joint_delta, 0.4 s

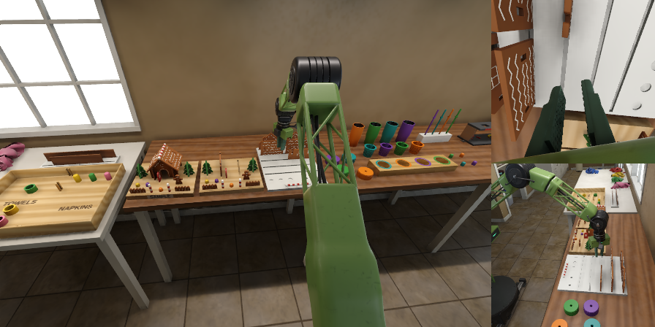R joints 7 54 73 0 53 61, 1034 -116 87, -1 1 -100, -93 -38 0, 23. Torso joints 615. Base. Camera 27 185 757, 80 -9 -60, -11 -99 0

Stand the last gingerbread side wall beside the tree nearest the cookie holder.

R545521456497519612500 B500500500
